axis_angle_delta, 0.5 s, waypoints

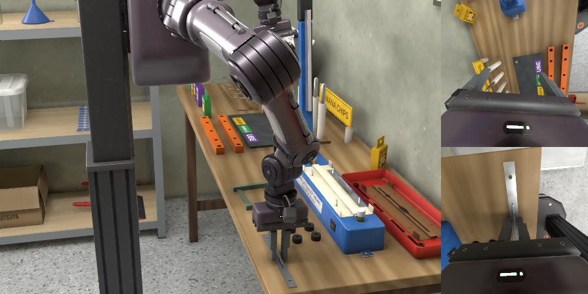R 233 -317 16, 0 0 -100, -100 0 0, 14. L 412 303 281, 19 -11 -98, -94 27 -22, 110. Base. Camera -105 -1372 726, 18 91 -38, 98 -20 -1

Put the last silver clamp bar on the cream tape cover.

right position: 0.0 0.0 0.6; rotation: 0.29 -0.95 0.07 0.1; gripper: 0.0
left position: 0.0 0.0 0.0
base: 0.0 0.0 0.0
